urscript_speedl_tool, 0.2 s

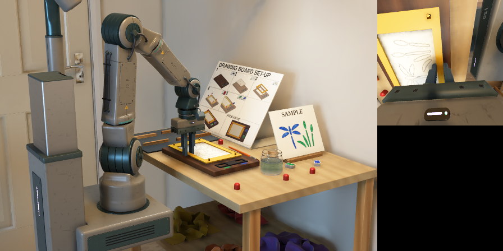R -8 595 1908, 0 100 1, -83 0 -56, 16. Base. Camera 631, 0 25 97, 100 1 0

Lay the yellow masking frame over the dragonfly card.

speedl(in_tool([0.000, 0.000, 0.002, 0.03, 0.02, 0.00]), a=5)
rq_move(179)
set_base([0.000, 0.000, 0.00])
